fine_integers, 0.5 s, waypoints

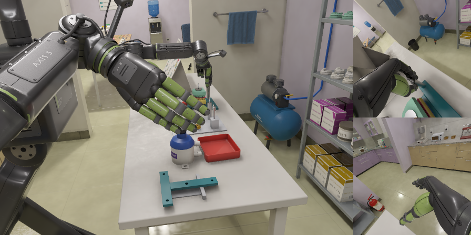R 418 -345 328, 73 18 -66, 24 -97 0, 96, tips 15 -12 123, 21 106 124, 4 106 125, -13 107 122, -28 104 102. L 653 490 95, 5 2 -100, -34 -94 -3, 9, tips 13 -30 125, 25 -53 126, 7 -55 126, -10 -43 61, -21 -41 56. Base. Camera 355 -784 497, 9 91 -41, 99 -13 -6
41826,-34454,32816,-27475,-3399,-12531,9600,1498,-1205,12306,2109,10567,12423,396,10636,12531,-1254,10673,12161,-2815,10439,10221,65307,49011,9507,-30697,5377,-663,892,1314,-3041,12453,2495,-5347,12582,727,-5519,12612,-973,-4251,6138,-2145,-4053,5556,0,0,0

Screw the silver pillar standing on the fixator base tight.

41830,-34431,32823,-27463,-3393,-12544,9600,1492,-1201,12307,2112,10562,12425,393,10631,12533,-1256,10666,12164,-2815,10434,10224,65287,49028,9436,-30703,5386,-659,1247,952,-2719,12410,3007,-5351,12546,749,-6009,12513,-976,-4246,6142,-2115,-4057,5566,4,-11,2
